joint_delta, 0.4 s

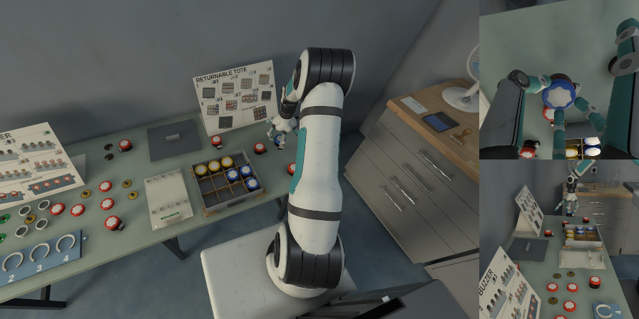R joints 25 47 91 0 40 -146, 594 -248 899, 1 -1 -100, -51 86 -1, 51, tips 0 -33 147, 106 -35 135, 20 27 147, -20 27 147, -106 -35 134. Torso joints 752. Base. Camera 11 161 1688, 54 -19 -82, -33 -95 0

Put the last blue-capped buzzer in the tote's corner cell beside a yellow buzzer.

R417435613517425481485t500503500i500500500m498498500r502498499l500500500 B500500500
